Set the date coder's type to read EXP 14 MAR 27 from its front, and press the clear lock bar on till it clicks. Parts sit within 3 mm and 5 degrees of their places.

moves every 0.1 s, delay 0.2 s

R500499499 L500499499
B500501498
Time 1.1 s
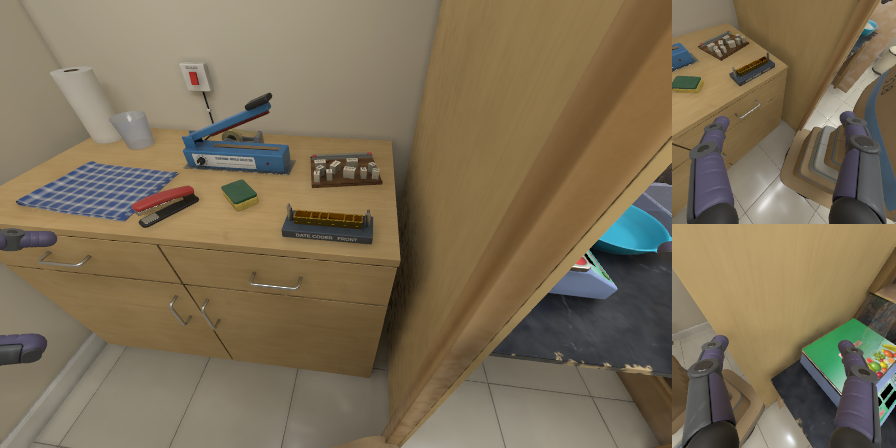C542 R582539298435544562569500572126t500426646i500574647e636554223 L439545282568556548563488423126t500575646i500426647e360536214 E486542

B500503494
B500506487
B500509480
B501512474
B501515468
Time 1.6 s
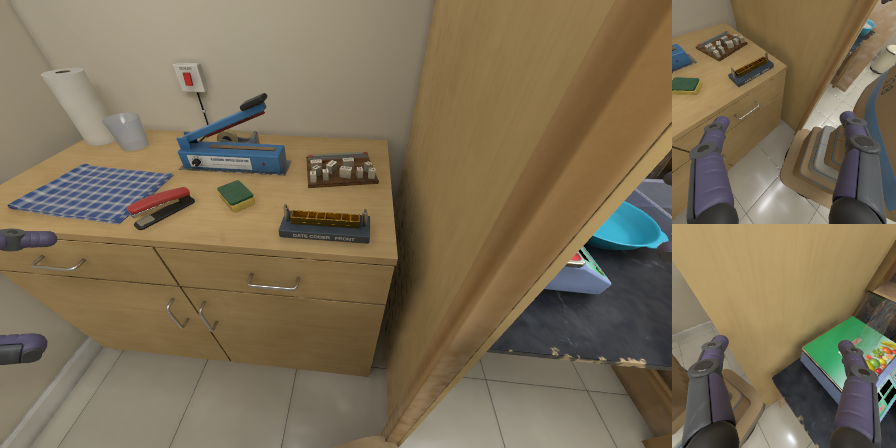C542 R581539298435544562569500572126t500426646i500574647e637554224 L439545282568556547563488424126t500575646i500426647e360536213 E486542

B501518461
B501521454
B502523449
B502526444
B502528438
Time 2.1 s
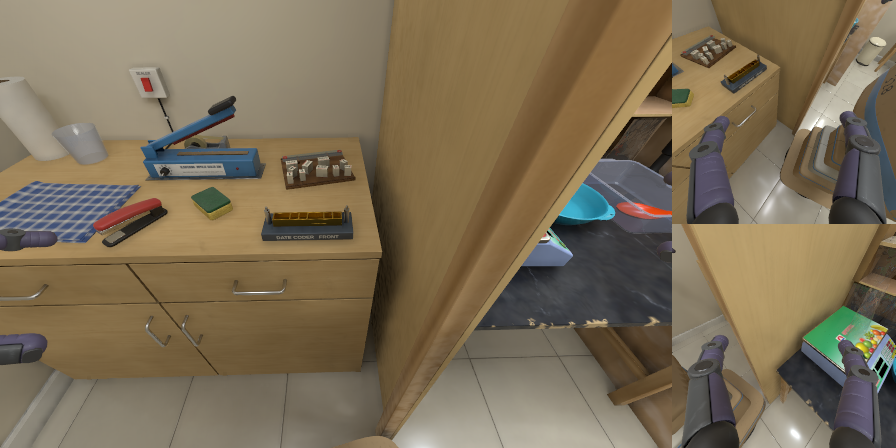C542 R582539298435544562569500572126t500426646i500574647e637554225 L439545282568556547563488423126t500575646i500426647e361536212 E486542

B502530435
B503532430
B503534426
B503536422
B503537420
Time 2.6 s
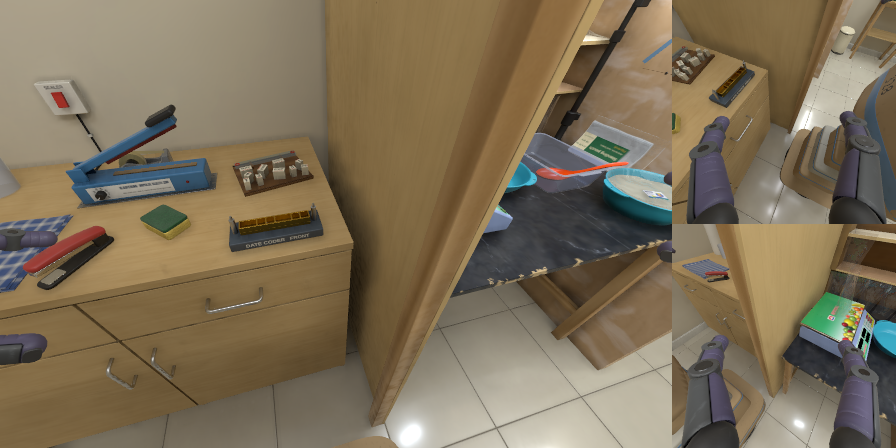C542 R582539298435544562569500572126t500426646i500574647e638555227 L439545282568556547563488423126t500575646i500426647e362536210 E486542

B504538417
B504539414
B504539414
B504539415
B504541412
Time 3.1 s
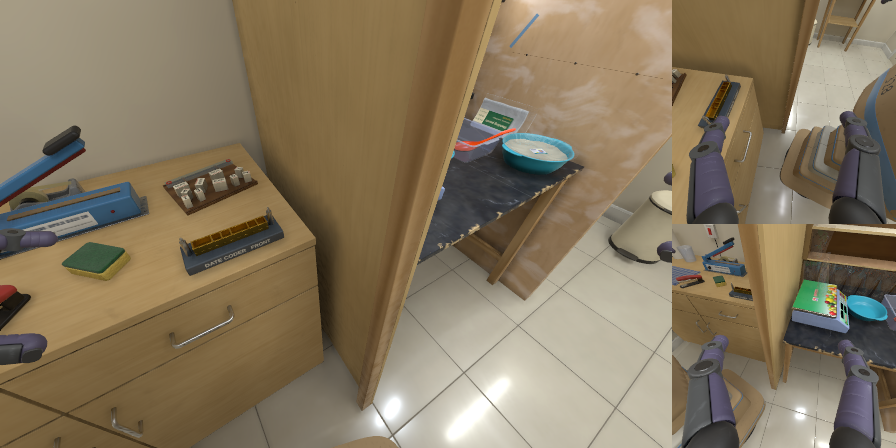C542 R582539298435544562569500572126t500426646i500574647e638555227 L439545282568556547563488423126t500575646i500426647e362536210 E486542

B504540413
B504540412
B504539415
B504538416
B504538417
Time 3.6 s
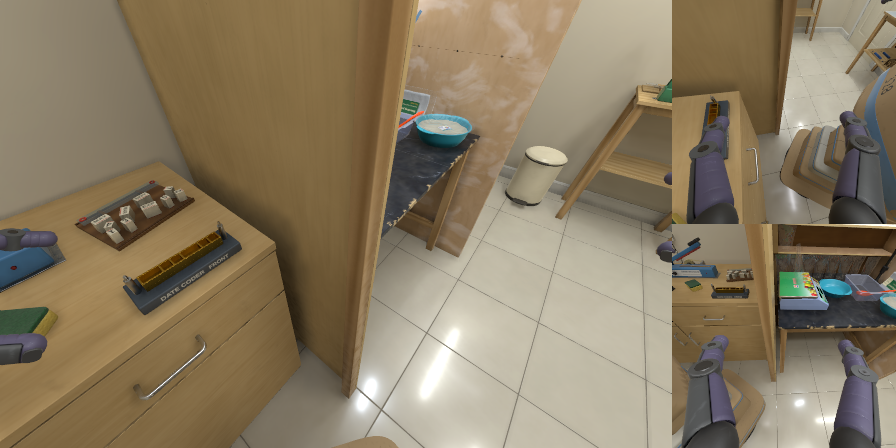C542 R582539298435544562569500572126t500426646i500574647e638555227 L439545282568556547563488423126t500575646i500426647e362536210 E486542

B503536420
B503535425
B503533429
B502531432
B502529437
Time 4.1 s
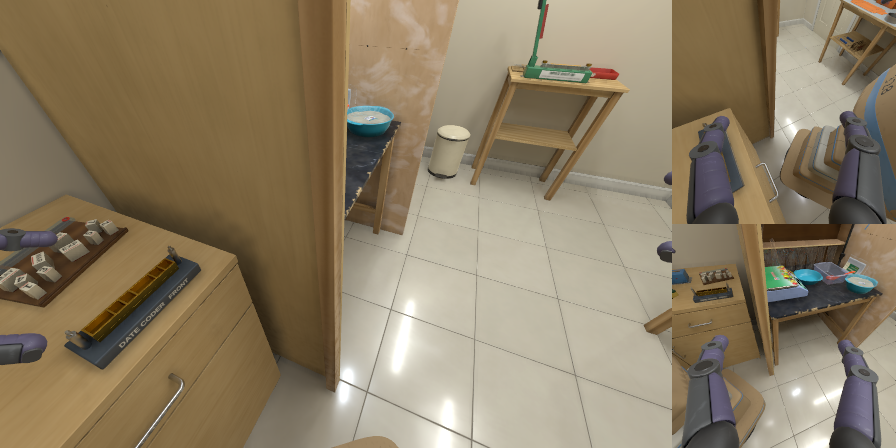C542 R582539298435544562569500572126t500426646i500574647e636555223 L439545282568556547563488423126t500575646i500426647e360536214 E486542

R501499499 B502527442
B502525446
B502521452
B501519458
B501517464
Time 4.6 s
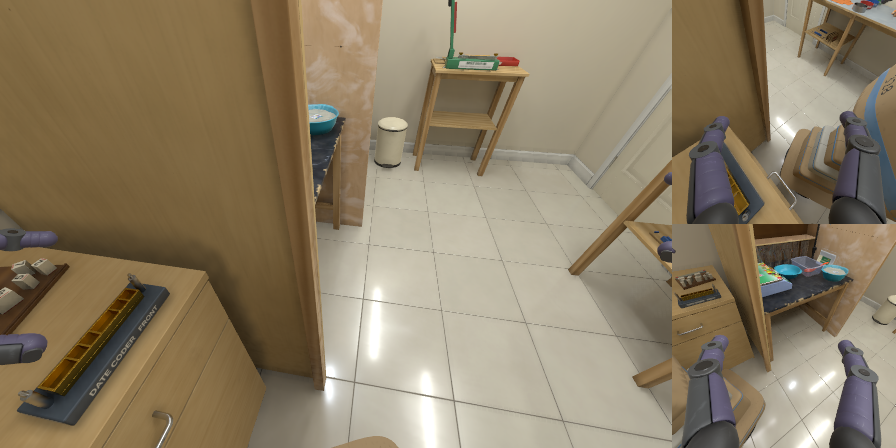C542 R582539298435544562569500572126t500426646i500574647e638555225 L439545282568556547563488423126t500575646i500426647e362536212 E486542

B501514471
B501511476
B500507483
B500504491
hold
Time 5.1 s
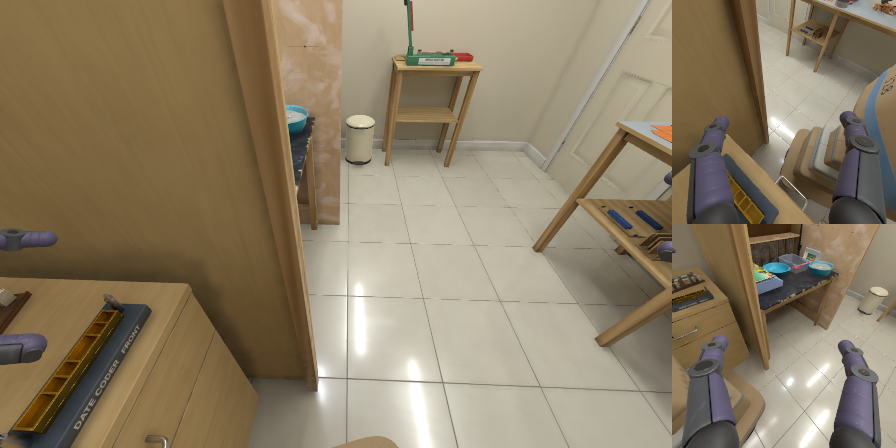C542 R582539298435544562569500572126t500426646i500574647e637554223 L439545282568556547563488423126t500575646i500426647e361536213 E486542

hold
hold
R500497499e499497497 L500496499
R500491498e498490492 L500491499e500495503
R500485498e498482489 L500485498e500491505
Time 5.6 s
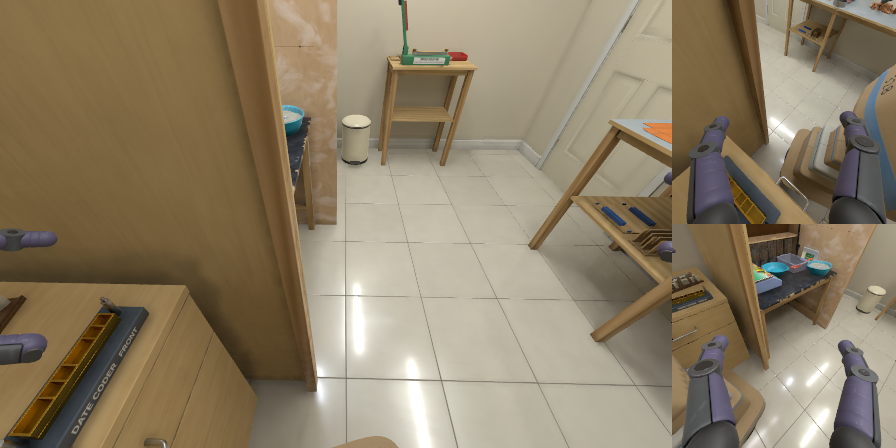C542 R582539298435544562569500572126t500426646i500574647e636554223 L439545282568556547563488424126t500575646i500426647e360536214 E486542

R500479499e498477491 L500479498e501487508
R501476499e499475493 L500476499e500484509
R501478499e499477494 L501479499e500483506
R500480499e498479495 L501480499e500482503
R500478499e499476495 L500478499e500480502
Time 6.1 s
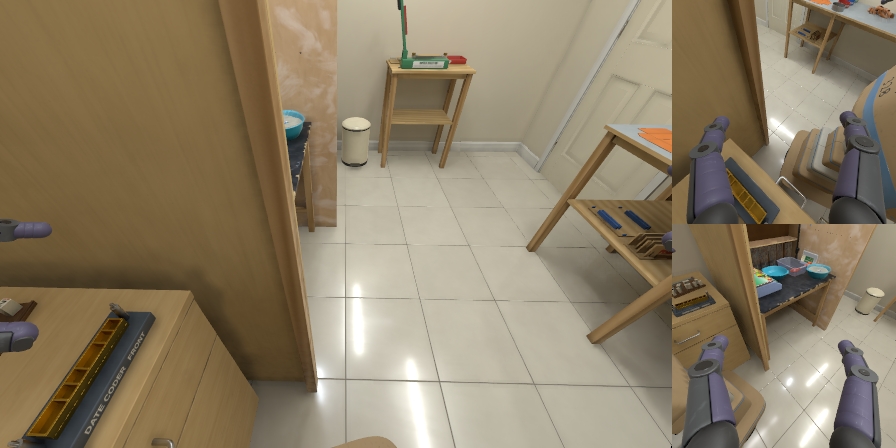C542 R581537299435544562569500572126t500426646i500574647e636552220 L438542283568556548563488423126t500575646i500426647e360538218 E486542

R500477498e499476494 L500477499e500479502
R500479498e499478495 L500479499e500482502
R500482499e499481497 L500482499e500485502
R500482500e499482497 L500483499e500484501
R500483499e499482496 L500483499e500484501
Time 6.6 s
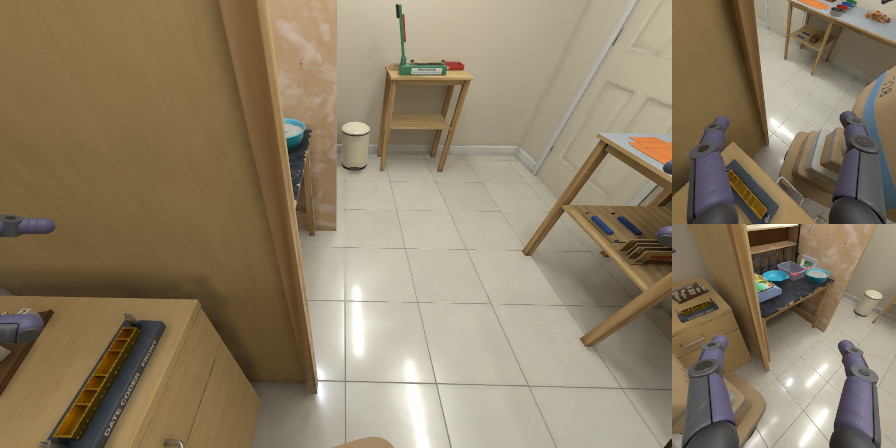C542 R581537300435544562569500572126t500426646i500574647e635550218 L438542284568556547563488423126t500575646i500426647e360538220 E486542

R500481499e499479496 L500480499e500483502
R500481499e499480496 L500480499e500482502
R500483499e499482497 L500483499e500485501
R500483499e499482497 L500483499e500485502
R500480499e499479496 L500481499e501482502
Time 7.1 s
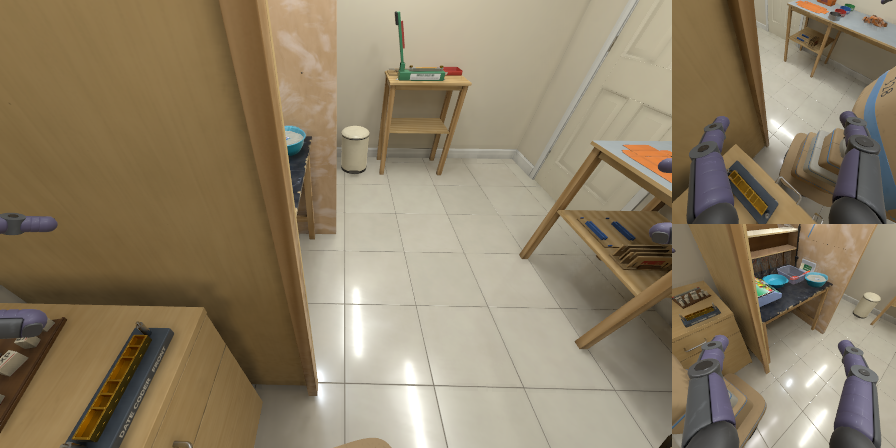C542 R581537301435544562569500572126t500426646i500574647e635547217 L438543285568556547563488423126t500575646i500426647e360538222 E486542

R500479499e498477495 L500480499e500481501
R500482499e498478494 L500482499e500483499
R500489499e497483493 L500488499e500487498
Re497491494
R500498499
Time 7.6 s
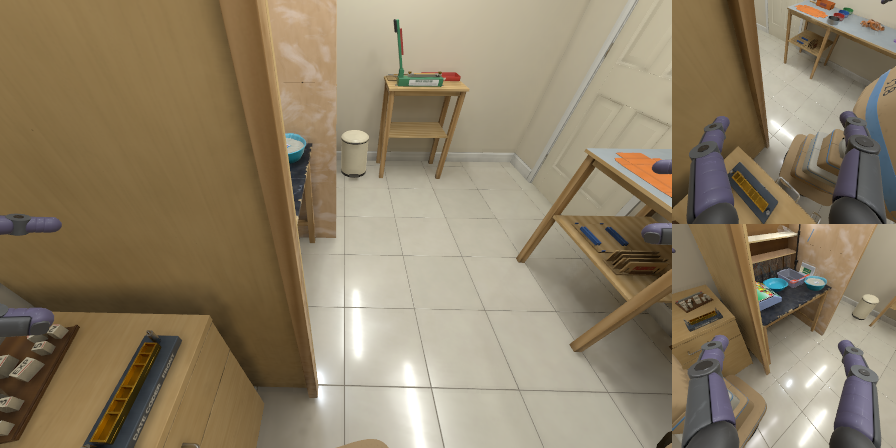C542 R581538302435544562569500572126t500426646i500574647e634547216 L438544286568556548563488423126t500575646i500426647e360540223 E486542

hold
hold
hold
E502500
E517502
E544505
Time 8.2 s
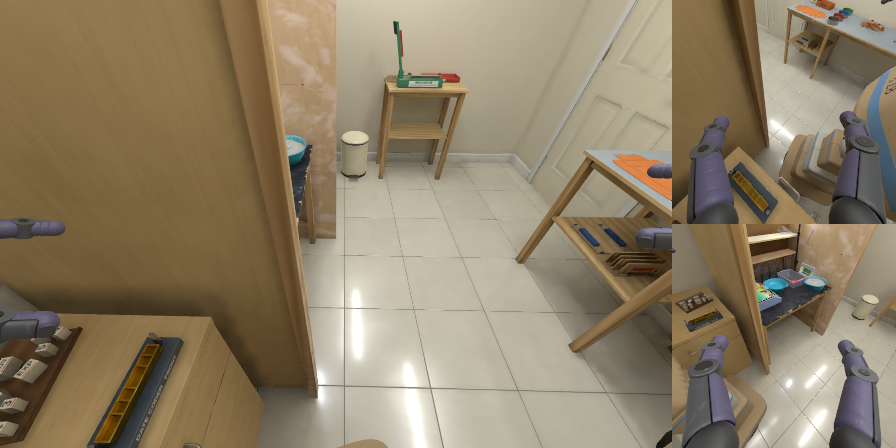C542 R581539302435544562569500572126t500426646i500574647e633547214 L438545286568556548563488423126t500575646i500426647e360541223 E486542

L500499499 E578508
E609511
E633514
E649516
E653516
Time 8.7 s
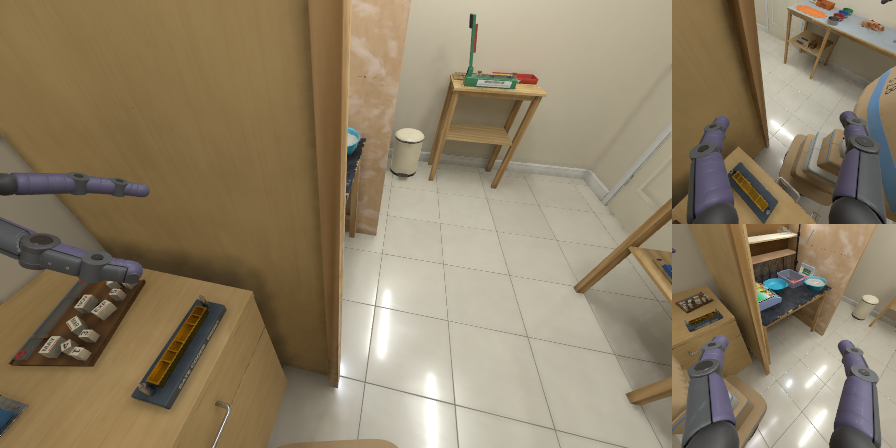C544 R600539272459544580589500546126t500426646i500574647e621546173 L459544304579556523535488407126t500575646i500426647e366540270 E505544

E646515
E628513
E600510
E565507
hold
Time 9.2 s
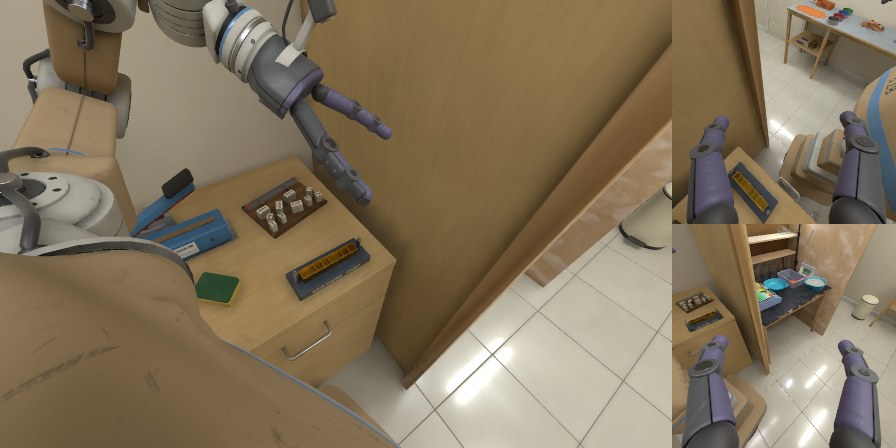C548 R604537200520544588598500478126t500426646i500574647e556545110 L517543314576556466467488406126t500575646i500426647e423539348 E545548

hold
hold
hold
hold
hold
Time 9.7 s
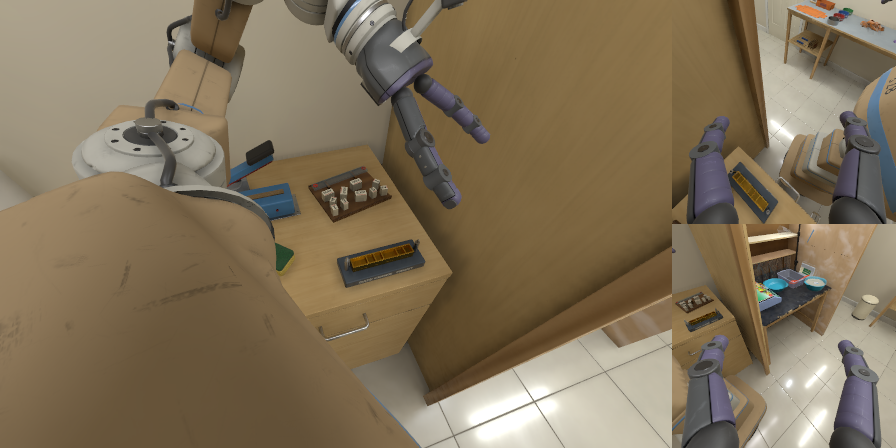C550 R595537178539544581590500457126t500426646i500574647e528544101 L535542309566556450447488416126t500575646i500426647e452538363 E558550

L495506507496496505500t500498500i500503500
L491515515491491511500t500488500i500512500
L487525525486484519500t500488500i500512500
L483533532481477526500t500490500i500511500
L481537536481472531500t500493500i500511500
L481538537483470533500t500494500i500511500e493495499
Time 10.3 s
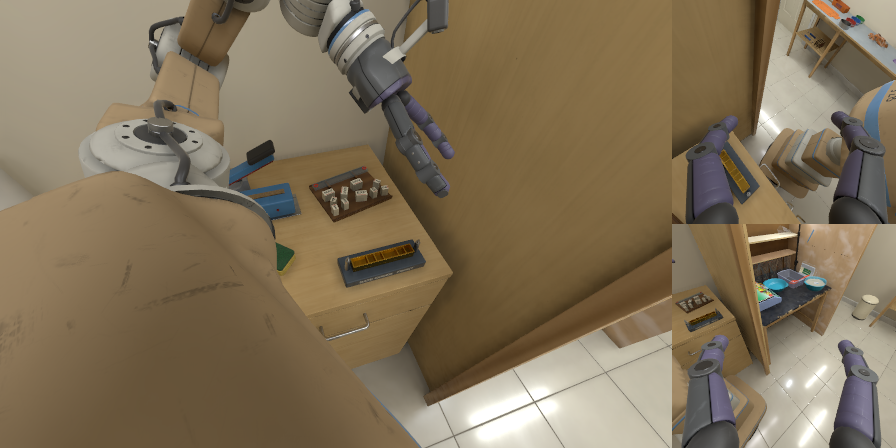C550 R595537178539544581590500457126t500426646i500574647e528544101 L531551316562562452466466412109t500563646i500438647e445539361 E558550

L484531530489474527500t500495500i500511500e499495501
L487525524494479521500t500494500i500511500e503497501
L489520519497482518500t500493500i500511500e506496502
Re500501500 L490519518497483517500t500492500i500511500e504490501
Re500501500 L491519518499482516500t500492500i500512500e502486500
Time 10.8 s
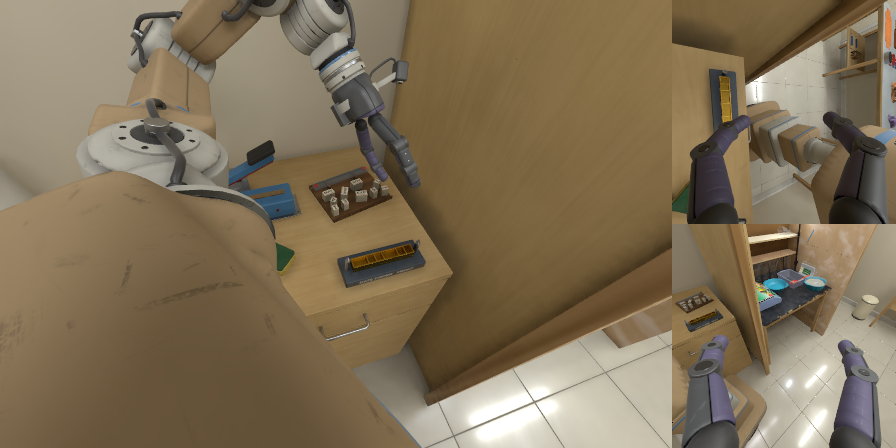C550 R595537178539544581590500457126t500426646i500574647e528544101 L523568333549578461528443423083t500553646i500454647e440537360 E558550

L490520519500482516500t500492500i500512500e503486499
L490520519501482516500t500492500i500512500e503484500
L488523522503478518500t500493500i500513500e506481500
L485530529506472521500t500489500i500512500e510480501
L483536533510468522500t500488500i500506500e517478501
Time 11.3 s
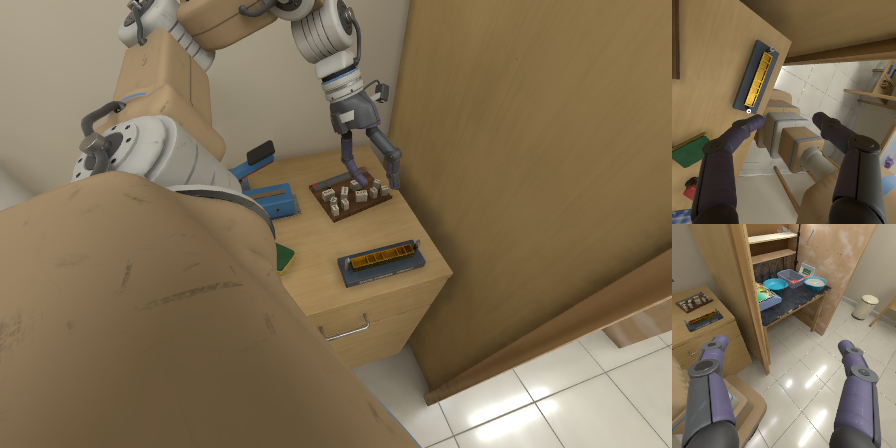C550 R595537178539544581590500457126t500426646i500574647e528544101 L517581345533591476571459443051t500540646i500473647e442528360 E558550

L482538534514466521500t500487500i500505500e523479502
L481538534518466519500t500487500e529484503
L482537533521468516500t500491497i500515495
L482538532524470513500t500496500i500501500
L484537530527472510500t500498500
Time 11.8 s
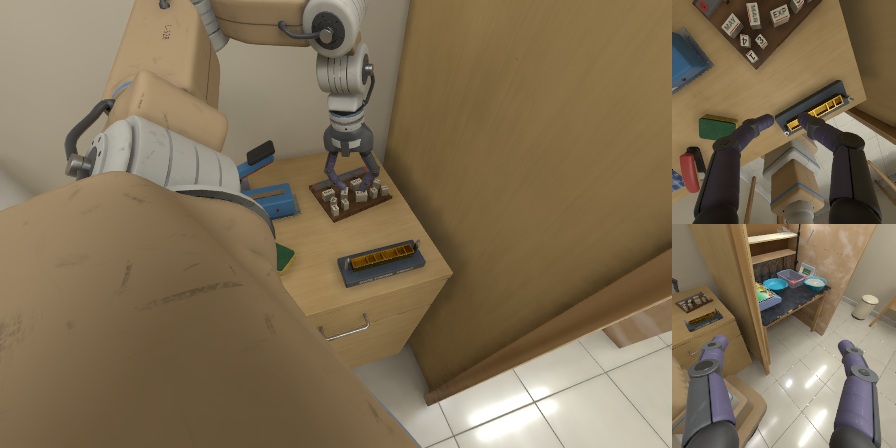C550 R595537178539544581590500457126t500426646i500574647e528544101 L507601364502599512600498492021t500521646i500484646e455520361 E558550

L484538529529474507500i500494502e559504500
L486536525528479504500e562512496
L488532520524484502500e555521494
L492527512516491500500
L495521505508496500500
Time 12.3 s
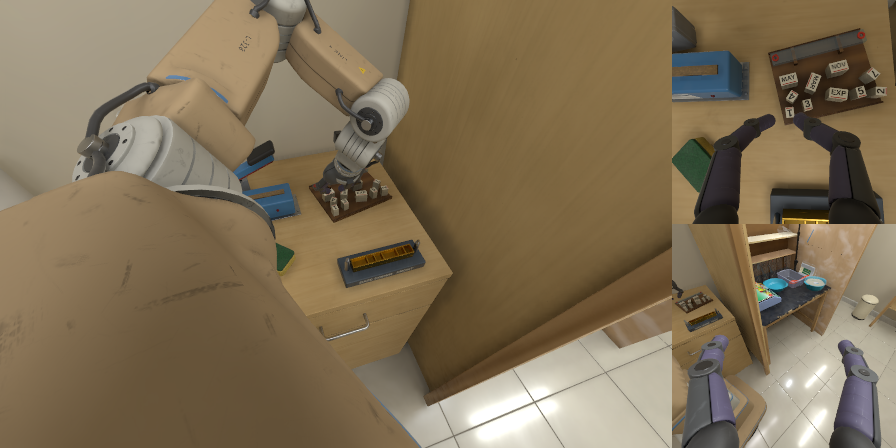C550 R595537178539544581590500457126t500426646i500574647e528544101 L499618379479585549594504534021t500519646i500482647e477522361 E558550

L497514501503499500500
L498509500
L499504499
L499502499
hold
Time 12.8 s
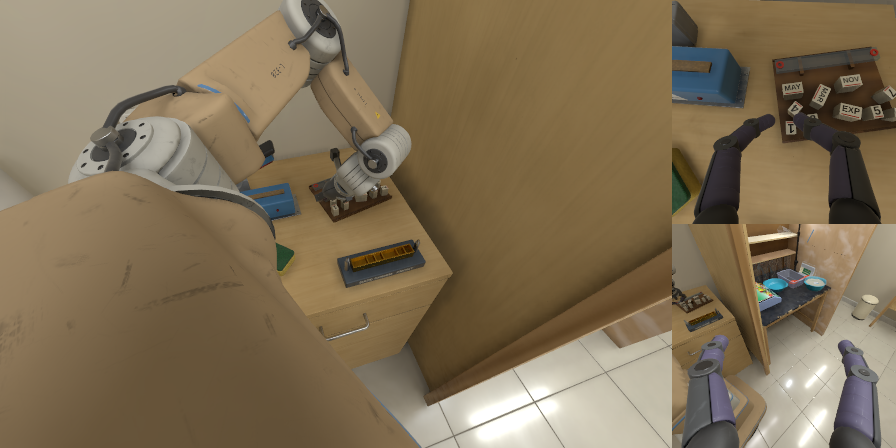C550 R595537178539544581590500457126t500426646i500574647e528544101 L497627382476579557592500540021t500519646i500482647e488530360 E558550

hold
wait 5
L499498500
hold
hold
hold
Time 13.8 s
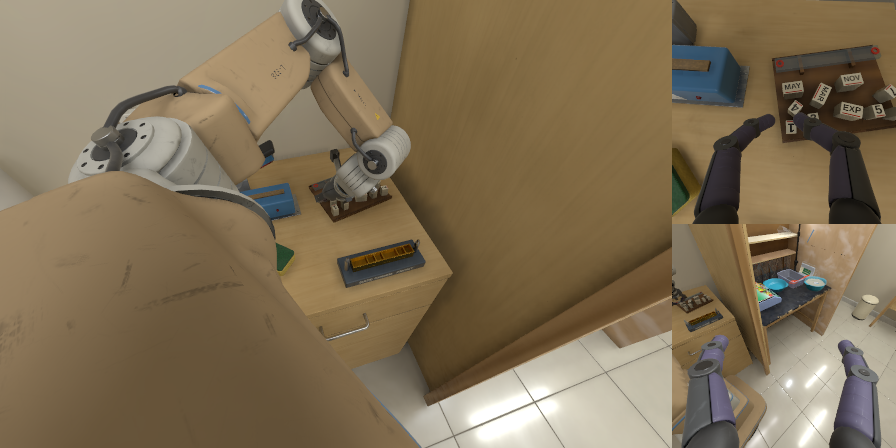C550 R595537178539544581590500457126t500426646i500574647e528544101 L497627382476579557592500539021t500519646i500482647e488531360 E558550

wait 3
L505504497500502500500
L509509495500504500500
L507511496
L503511498
L500510500
L499510500
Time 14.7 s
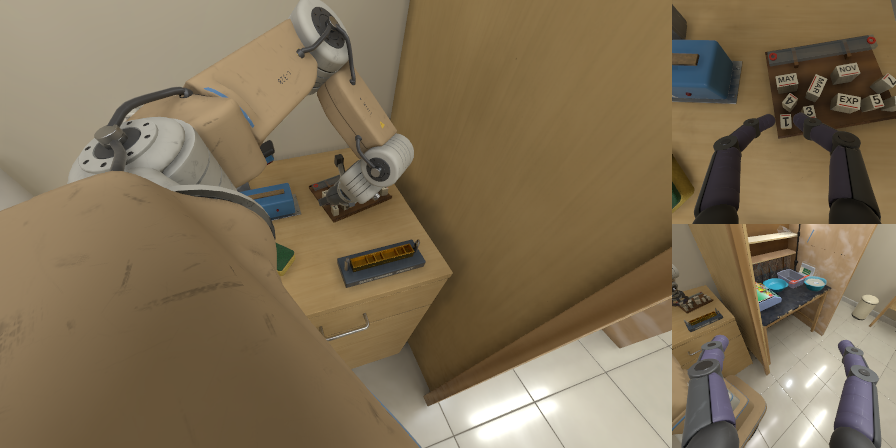C550 R595537178539544581590500457126t500426646i500574647e528544101 L500630381477579557593500536021t500519646i500482647e491533359 E558550

L499512500
L499512499
L499511500
L499508500t500495500i500505500
L499504500
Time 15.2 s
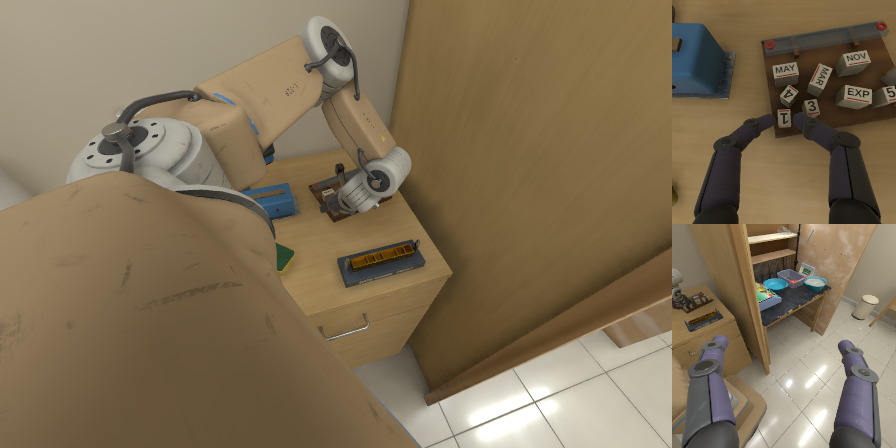C550 R595537178539544581590500457126t500426646i500574647e528544101 L500637381477579557593500536021t500519646i500482647e493539358 E558550

L499501500t500495500i500506500
Lt500499500i500501500
L499500499t500495498i500509496
Lt500489495i500518492
Lt500485493i500523489
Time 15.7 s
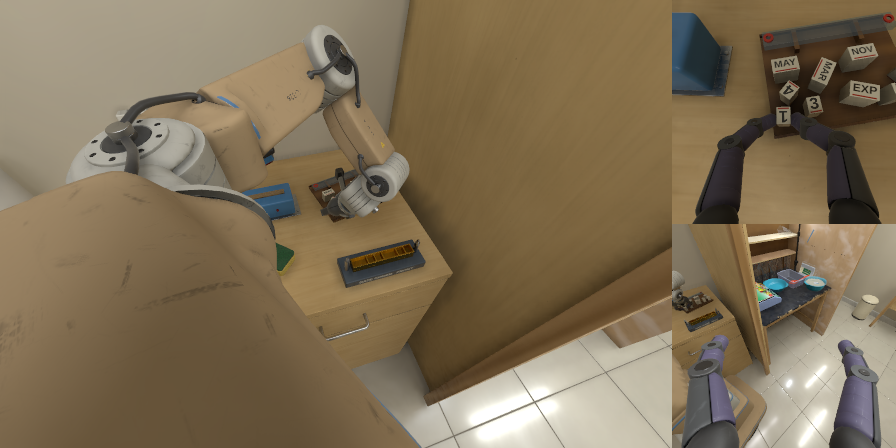C550 R595537178539544581590500457126t500426646i500574647e528544101 L500639381478579557593500536014t500515646i500485647e493540358 E558550

L499499500
hold
L499497500
L499487500
L499476499500498499500
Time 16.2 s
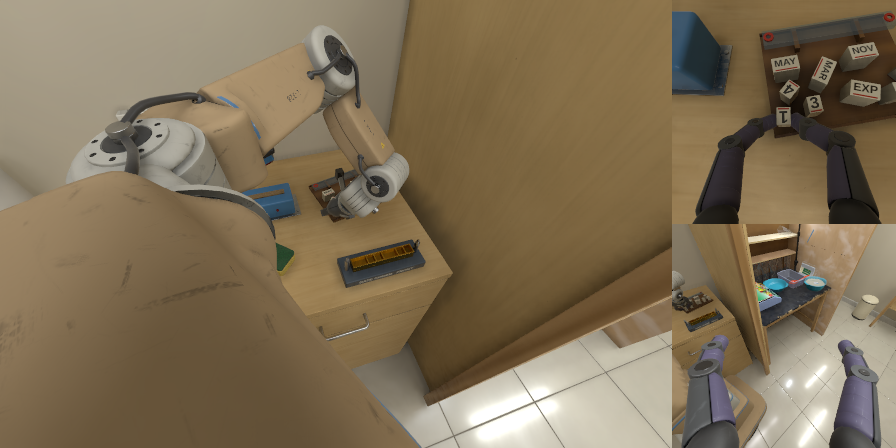C550 R595537178539544581590500457126t500426646i500574647e528544101 L500639381478579557593500536010t500514645i500487646e493540358 E558550

L501470498499487493500
L503470496497474488500
L504475492495464484500e485478503
L506480488494457482500
L508484484494454483500
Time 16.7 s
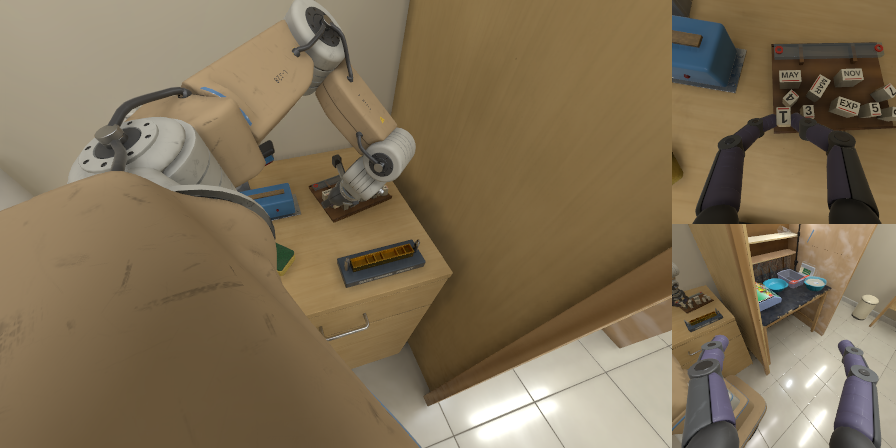C550 R595537178539544581590500457126t500426646i500574647e528544101 L501629380475582551585493552010t500514645i500487646e488532360 E558550

L509487482494452485500e494490500
L510489481494453487500e494490500
L511490479494453488500e492494501
L511490477492452490500
L511491477491452492500
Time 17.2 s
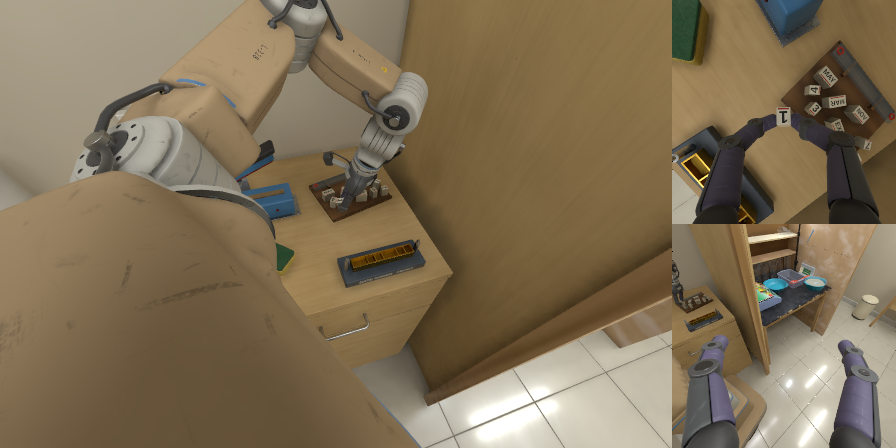C550 R595537178539544581590500457126t500426646i500574647e528544101 L506620369472595516506485599010t500514645i500487646e482524361 E558550

L511493476490452494500e487503503
L511494475489452496500e485502503
L511494474487453498500e482506504
L511494475486454500500e481511504
L511496476484455502500e480514504
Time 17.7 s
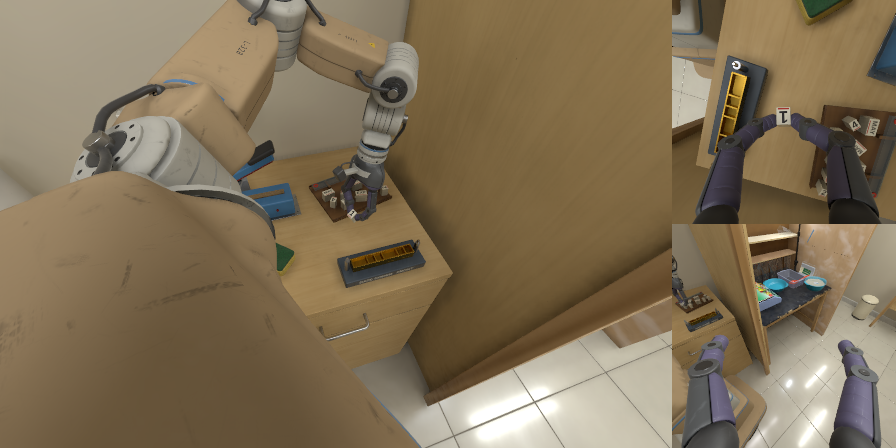C550 R595537178539544581590500457126t500426646i500574647e528544100 L512617357484597483433502574010t500514645i500487646e476525362 E558550

L511498476482456503500e477517504
L509501478480457505500e476520503
L508504480480461506500e477522502
L505509486484472505500
L502512491490484503500
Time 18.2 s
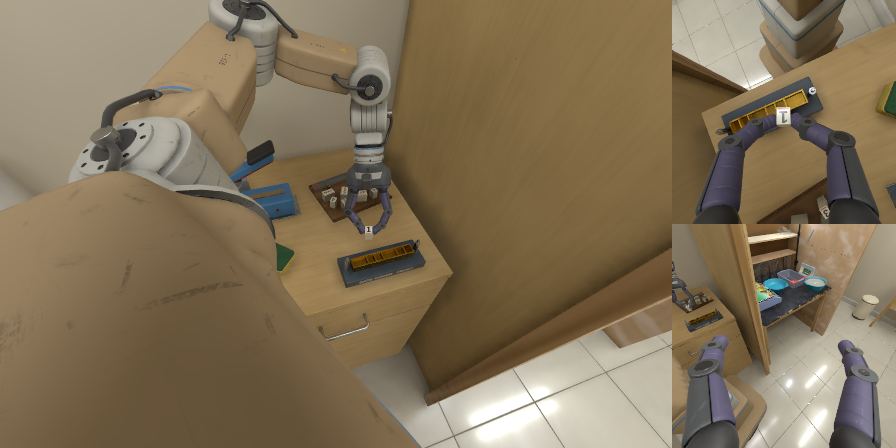C550 R595537178539544581590500457126t500426646i500574647e528544101 L519616343507587451400508500010t500514645i500487646e465533364 E558550

L501511496495493501500
L500508498
L499505499
L499503499
hold
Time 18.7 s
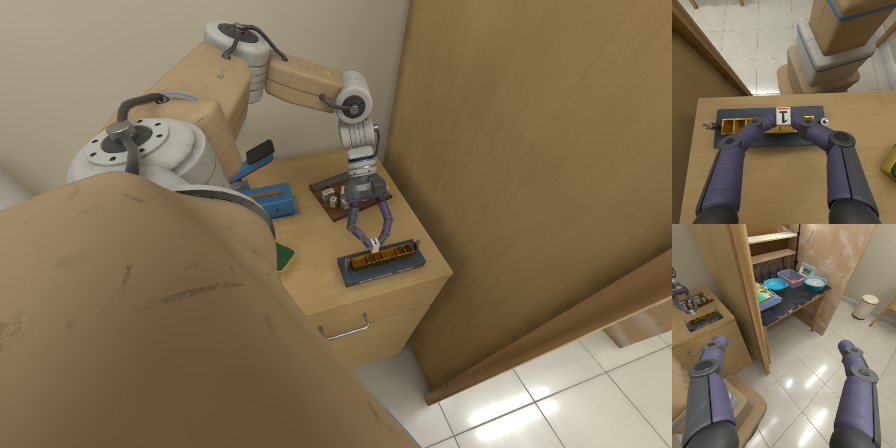C550 R595536178539544581590500457126t500426646i500574647e528544100 L521620339518578441404500471010t500514645i500487646e462539364 E558550

hold
hold
L499499501
L498501502
L498505501
L499510500
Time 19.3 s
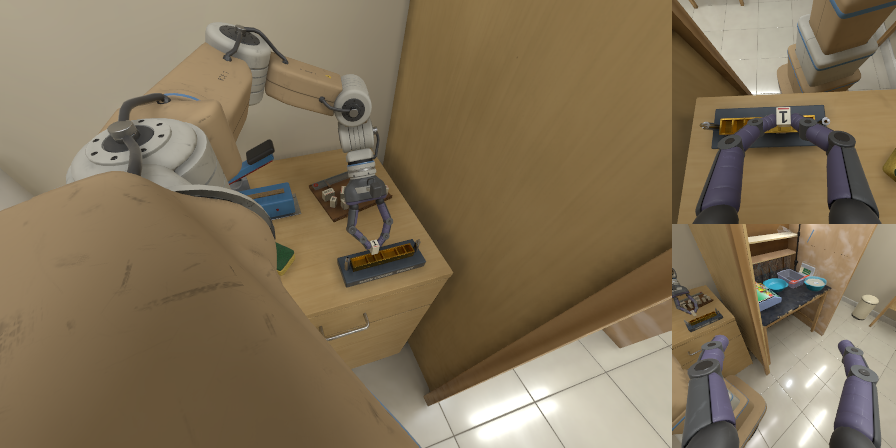C550 R595536178539544581590500457126t500426646i500574647e528544100 L521621339518579441404500471010t500514645i500487646e462539364 E558550

L499513500
L499512500
L499509499
L500505499501499500500
hold
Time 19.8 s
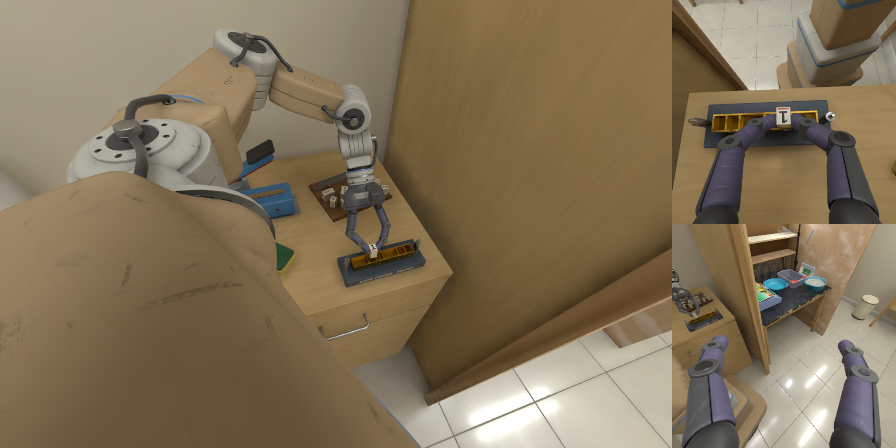C550 R595536178539544581590500457126t500426646i500574647e528544100 L521627340518578441404500471010t500514645i500487646e464542364 E558550

L499500500
hold
hold
hold
L499499499
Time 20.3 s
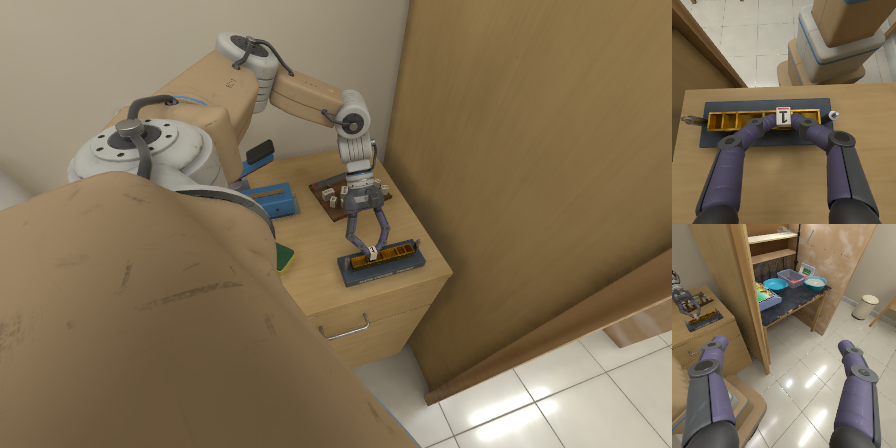C550 R595536178539544581590500457126t500426646i500574647e528544100 L521629340518579441404500470010t500514645i500487646e463543364 E558550

hold
L499501499
L499503500
L499504500
L500503499
L500503499
L499504500
L499503500
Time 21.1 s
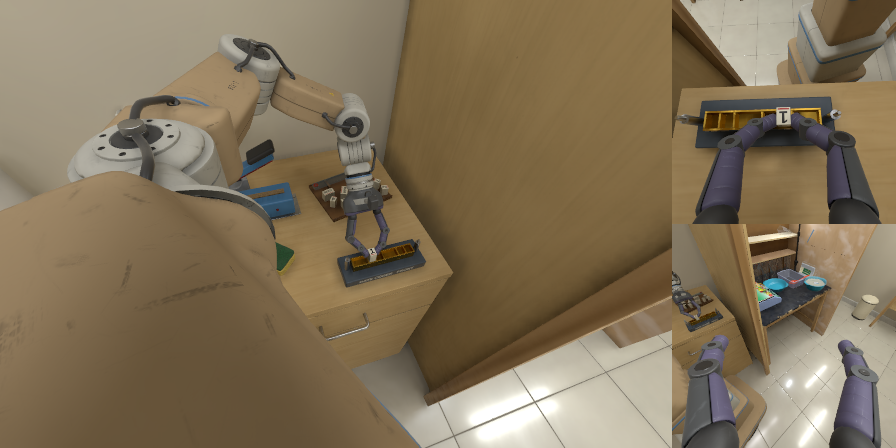C550 R595536178539544581590500457126t500426646i500574647e528544100 L521631340518579441404500470010t500514645i500487646e464544364 E558550

hold
hold
hold
L499499499t500493497i500511495
Lt500501500i500501500
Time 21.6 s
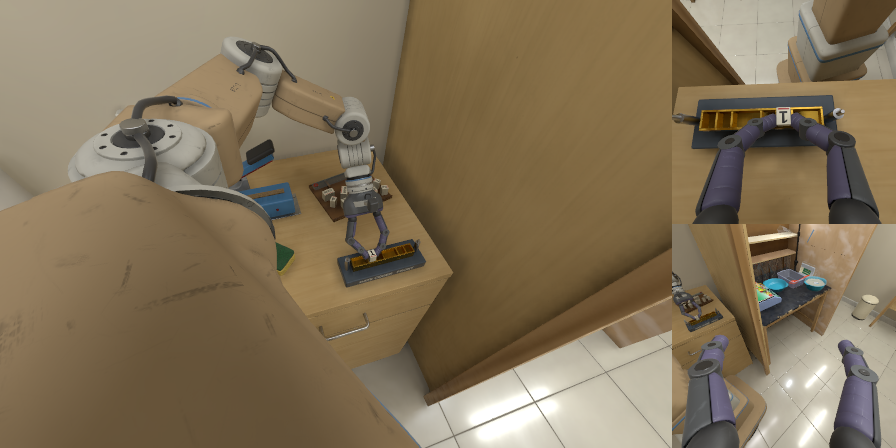C550 R595536178539544581590500457126t500426646i500574647e528544100 L521632340518579441404500470010t500514645i500487646e465544364 E558550

Lt500502500i500498500
Lt500504500i500496500
L499497500t500504500i500496500
L499494500500501500500t500499500i500500499
L500485500500502499500t500504500i500495500
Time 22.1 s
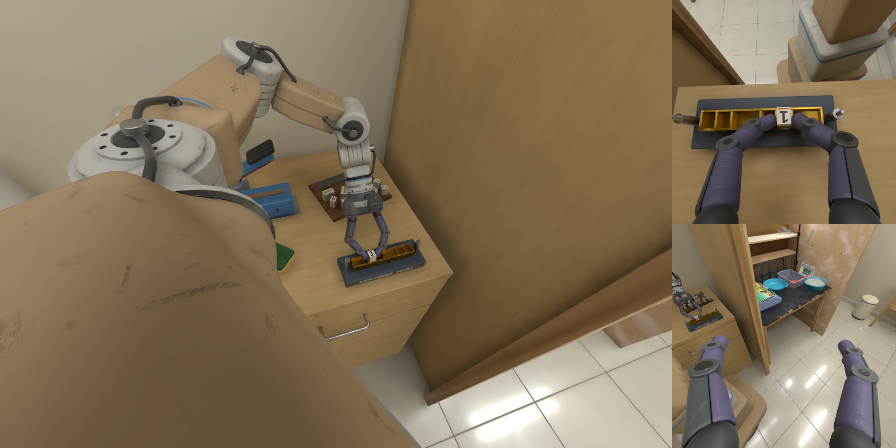C550 R595536178539544581590500457126t500426646i500574647e528544100 L521632340518579441404500470017t500517646i500484646e464544364 E558550

L500477502502505498500
L499471514510517492500
L499472528518531486500
L499480541521540485500e520474498
L500489551522543487500e528474498
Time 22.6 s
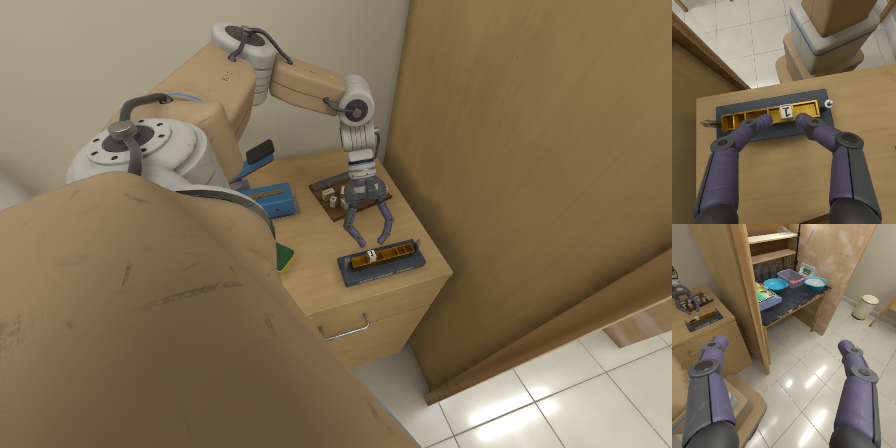C550 R595536178539544581590500457126t500426646i500574647e528544100 L521622344516583447401511488027t500522646i500479647e463540364 E558550

L500496559521545489500
L499500561520545492500
L499502561519546495500e538496493
L499503560518547497500e539505492
L499507553516545500500e537512492
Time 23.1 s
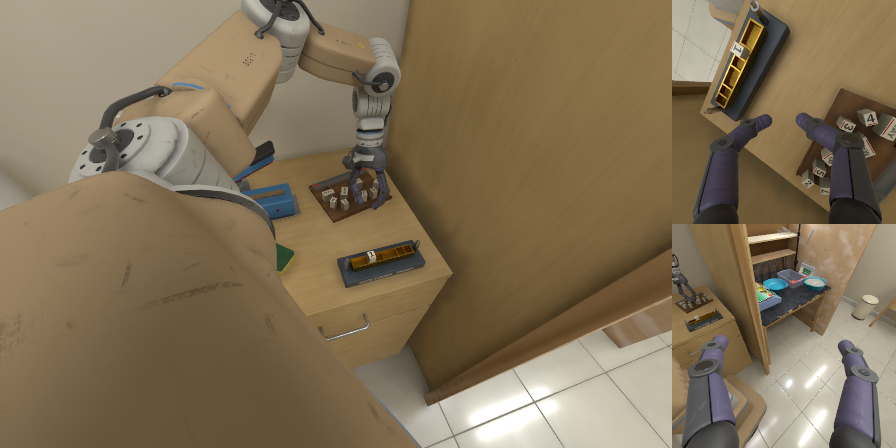C550 R595537178539544581590500457126t500426646i500574647e528545100 L520620373502596472427520566027t500522646i500478647e477530362 E558550

L499510543514539501500e528514492
L499515530510529502500e521517492
L499516517506517501500e512517495
L499514507504508501500e506516497
L500509502e503509498
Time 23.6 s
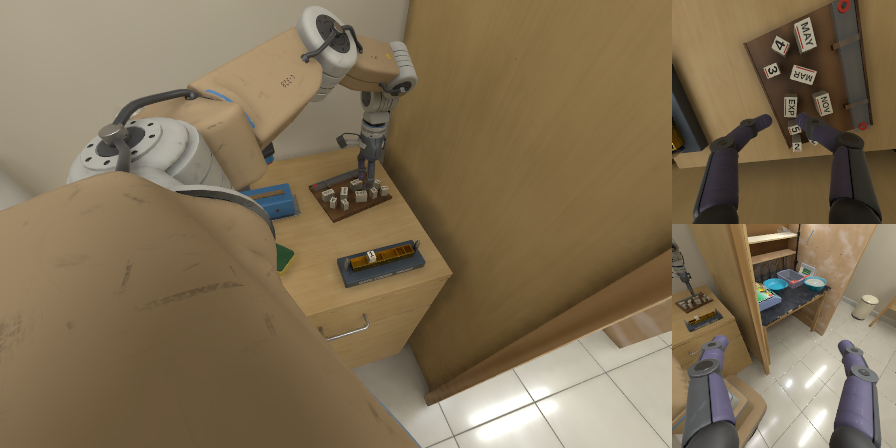C550 R594536177539544581590500457126t500426646i500574647e528544100 L519626396492600497486502599027t500522646i500478647e494536358 E558550

L499506500e503507499
L499503499
hold
hold
hold
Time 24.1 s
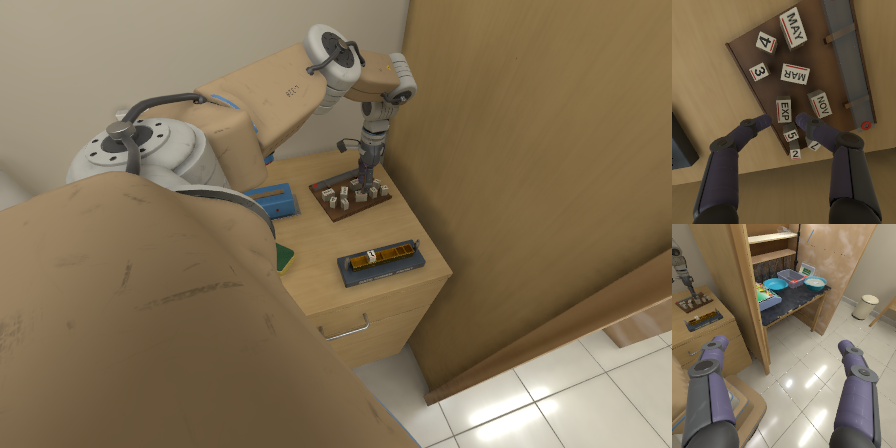C550 R594537177539544581590500457126t500426646i500574647e528544100 L520630397491600499489500599027t500522646i500478647e495540358 E558550

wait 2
L499506500
L499513500499499499500
L499516499
L499514499500500500500
L499510499
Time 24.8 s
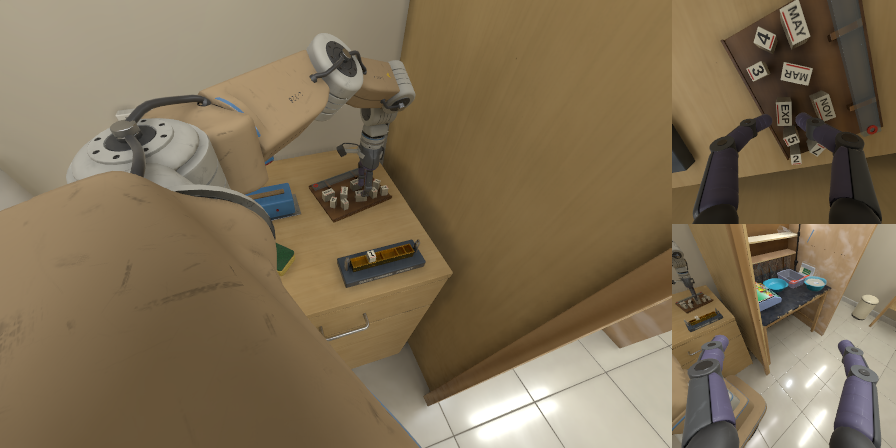C550 R594537178539544581590500457126t500426646i500574647e528544100 L520634397492600498488501599027t500522646i500478647e496542357 E558550

L499507499t500496500i500505500
L499504499
L499501500t500496500i500505500
L499500500t500496500i500505500
Lt500496500i500505500
